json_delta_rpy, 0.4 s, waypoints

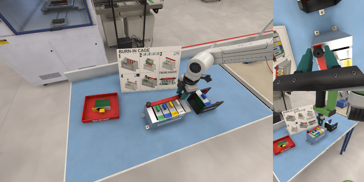R 766 -174 140, 0 0 -100, -100 6 0, 35. Base. Camera 512 173 649, 56 -17 -81, -29 -96 0

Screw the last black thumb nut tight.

{"arm": {"position": {"x": 0.1, "y": -0.5, "z": 0.1}, "rotation": {"roll": 0.1, "pitch": 0.0, "yaw": 55.7}}, "base": {"forward": 0.1, "left": 0.1, "turn_left": 0.0}}
